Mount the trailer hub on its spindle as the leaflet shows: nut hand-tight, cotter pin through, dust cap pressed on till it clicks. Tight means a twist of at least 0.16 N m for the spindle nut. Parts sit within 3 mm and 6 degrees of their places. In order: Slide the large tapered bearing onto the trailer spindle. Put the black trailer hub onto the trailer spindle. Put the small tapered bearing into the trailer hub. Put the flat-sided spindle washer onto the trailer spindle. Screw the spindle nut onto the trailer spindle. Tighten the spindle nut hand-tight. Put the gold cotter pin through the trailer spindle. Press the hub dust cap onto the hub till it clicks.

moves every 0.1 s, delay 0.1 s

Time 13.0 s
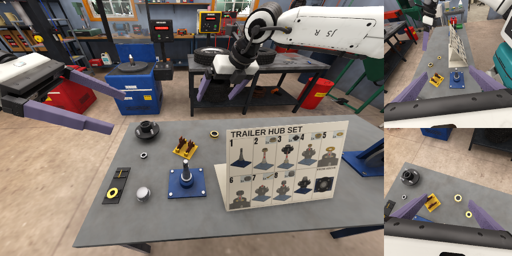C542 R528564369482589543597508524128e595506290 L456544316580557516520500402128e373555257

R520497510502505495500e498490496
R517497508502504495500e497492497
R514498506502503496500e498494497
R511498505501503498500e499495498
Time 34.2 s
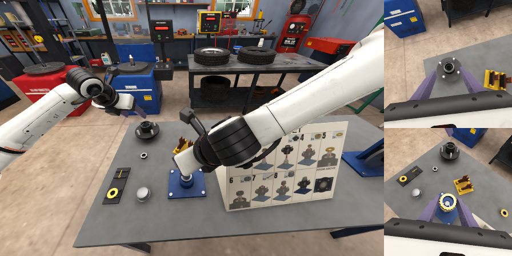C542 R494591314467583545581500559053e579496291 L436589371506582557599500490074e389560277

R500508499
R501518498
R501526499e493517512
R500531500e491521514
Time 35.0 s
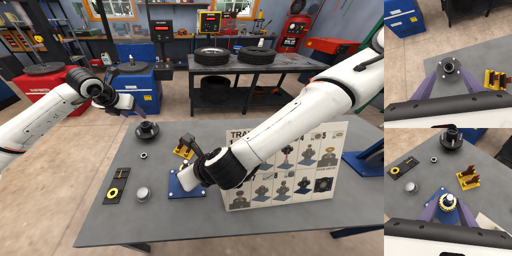C542 R494612314467583545581500559053e574512300 L436589371506582557599500490074e389560276

R501515500e498513505 L500500500
R500511500e497510503
R500508500e498507502
R500506500
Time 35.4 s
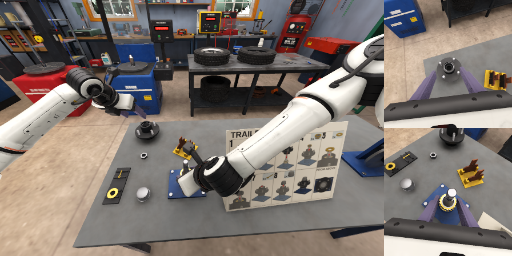C542 R494618314467583545581500559053e573516302 L436589371506582557599500490074e389560276

R500503500
hold
hold
R500501500500500500515
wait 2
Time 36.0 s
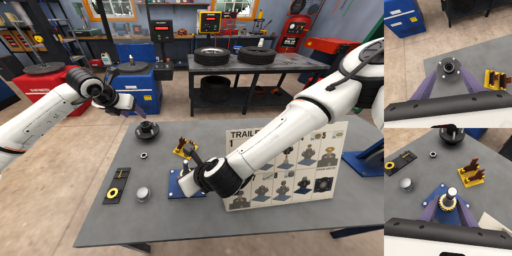C542 R494618314467583545581500559054e573517302 L436589371506582557599500490074e389560277

hold
hold
hold
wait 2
R499484503500502500500 L501509509
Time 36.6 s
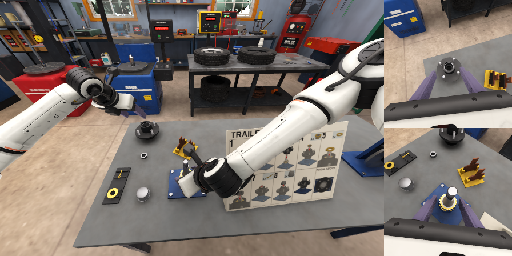C542 R494618314467583545581500558068e573517302 L436589372506582557599500490074e389560277

R497467507500504500500e499471491 L502519518
R496458514499510499500e494463488 L503528521
R496455520498515499500e491464486 L502531522
R500454524498517499500 L501529516
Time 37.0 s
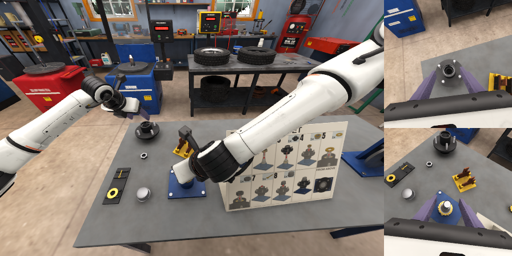C542 R493602320474584549589500546068e571503297 L437600380506582557599500490074e394563280

R508456528499517499500 L501523509
R518461531499517500500 L501512504
R527466533499517500500 L501504501
R534471532499516499500e517489488
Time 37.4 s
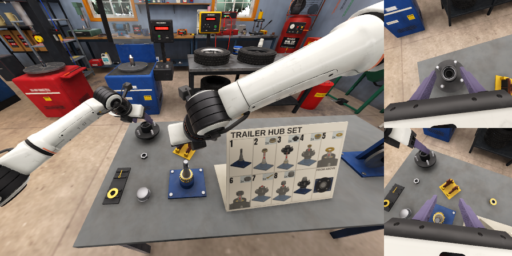C542 R502582335490585552598500519068e576495292 L437606382506582557599500490074e396565280

R538475530499516499500e518491488
R542479527500516500500e521495490
R546481525500515500500e523497490
R547483523500514500500
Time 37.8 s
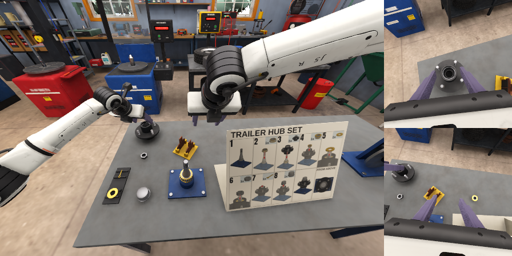C542 R518574345501585552600501498068e585493287 L437606382506582557599500490074e396565280

R548484522500514499500
R549485522500514499500
R548484522501514500500
R548485521501513500500e515499490
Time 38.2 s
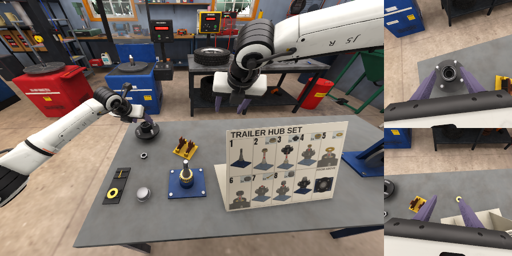C542 R543566356513585550597501474068e595494283 L437606382506582557599500490074e396565280

R547486519501512499500
R539487516501510499500
R529490512500508499500
R516495507
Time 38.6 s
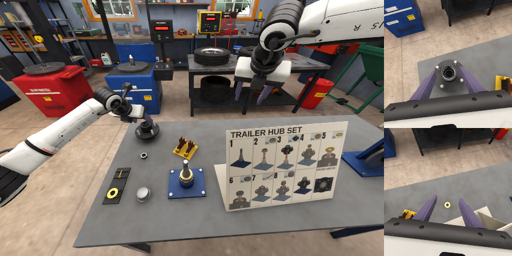C542 R558561363520585548592500461068e599494280 L437606382506582557599500490074e396565280

R506499503
hold
L500500500
hold
hold
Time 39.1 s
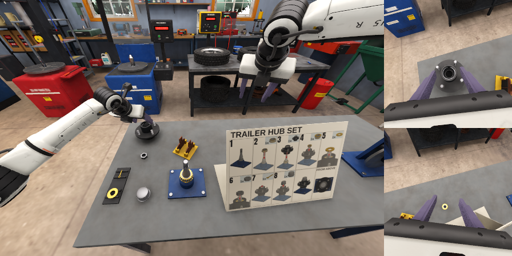C542 R559561363520585548592500461068e600494280 L437606382506582557599500490074e396565280

L500509504
L501518507
L501523506
L501522505
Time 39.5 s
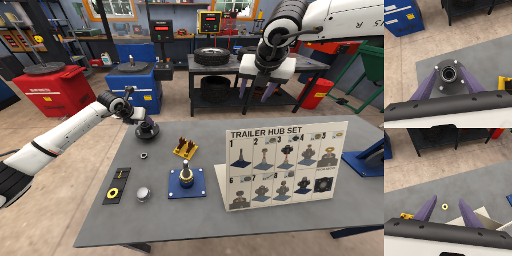C542 R559561363521585548592500461068e600494280 L437614385506582557599500490074e398568280

L500518503
L500514501
L500508500
L500503500
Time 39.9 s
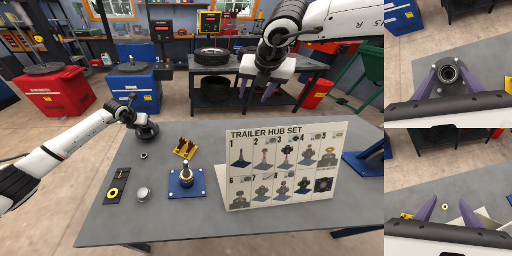C542 R559561363521585548592500461068e600494280 L438619385506582557599500490074e399570280

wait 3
L500500500500500500460
L500500500500500500460
L500500500500500500460
L500500500500500500460
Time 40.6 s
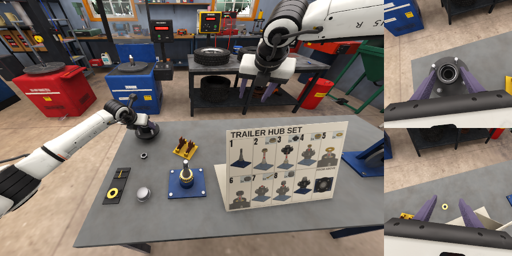C542 R559561363520585548592500461068e600494280 L438619385506582557599500490058e399570280

L499500500500500500490
L499500500500500500490
L499500500500500500490
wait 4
L501494498
L502488496
L507480492
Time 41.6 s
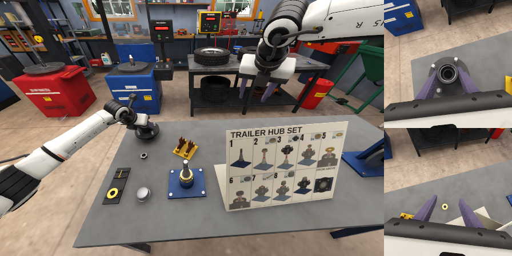C542 R559561363521585548592500461068e600494279 L438619384506582557599500490058e399570279

L512471488
L517463485
L520457479
L524459475
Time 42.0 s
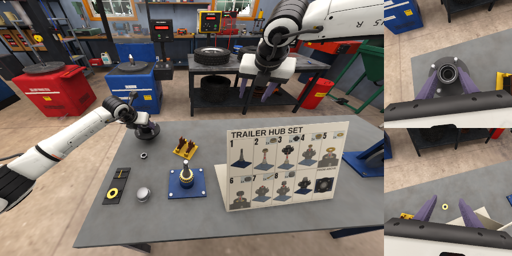C542 R559561363521585548592500461068e600494279 L444610376505583555599500490058e397568279

L525462475
L526467473
L526467473
L527467472
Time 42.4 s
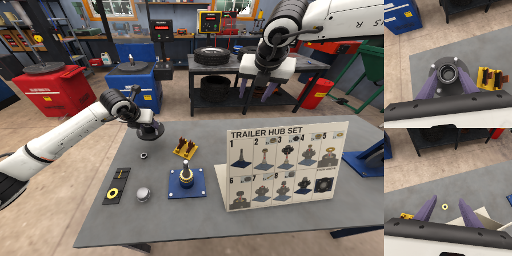C542 R559561363521585548592500461068e600494279 L454600364505583555600500490058e396566279

L527468471
L527470471
L527471471
L528471470
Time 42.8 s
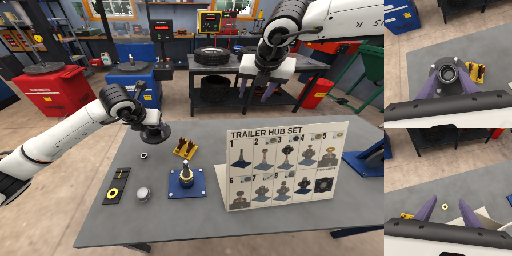C542 R559561363521585548592500461068e600494279 L463592352505583555600500490058e399565282

L528472470e509488512
L528473470e506477514
L527473470e506466516
L527474468e507461516
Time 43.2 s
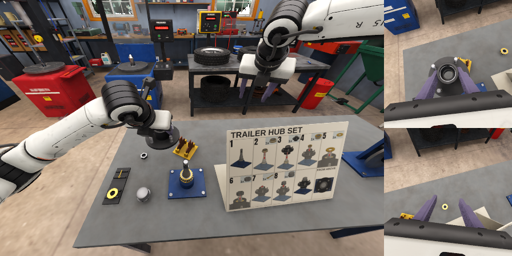C542 R559561363521585548592500461068e600494279 L475585339506583556599500490058e404556288

L527476468e513458516
L528477468e518456515
L527479469e520458513
L524481472e521461509
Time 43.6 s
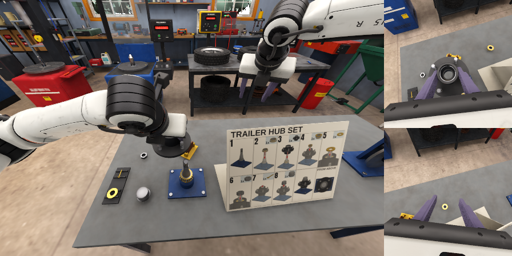C542 R559561363521585548592500461068e600494279 L487577323506583556599500490058e411539294

L520485475e520466506
L516490481e516473504
L512494486e511478502
L506496492e507480499
